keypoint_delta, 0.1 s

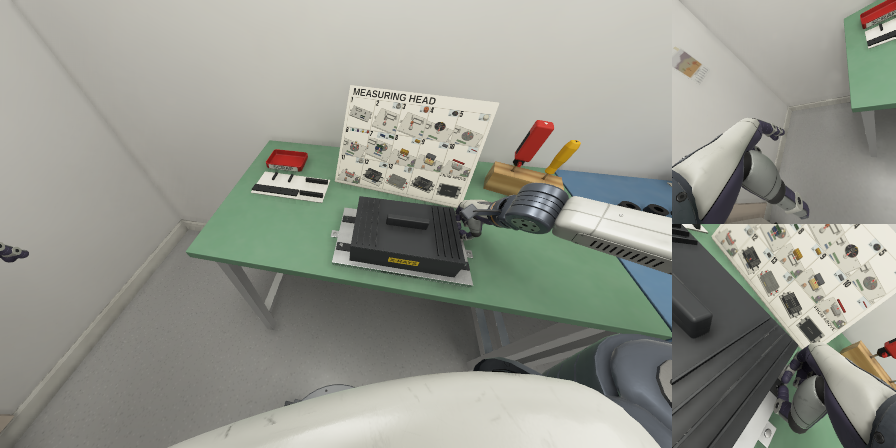R 340 482 390, 0 100 0, -2 0 100, 0, tips 17 36 107, 19 54 108, 7 43 70, -10 41 63, -22 40 56. L -521 319 155, -1 100 0, 42 0 -91, 96, tips 15 12 123, 23 -106 124, 7 -106 126, -10 -41 66, -22 -39 59. Base. Head -13 49. Camera 507, 0 76 66, 100 0 0

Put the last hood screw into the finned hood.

R499500500t500502499i500499499m500500501r500500500l500500500 L500500500t500500500i500500500m500500500r500500500l500500500 B500500500
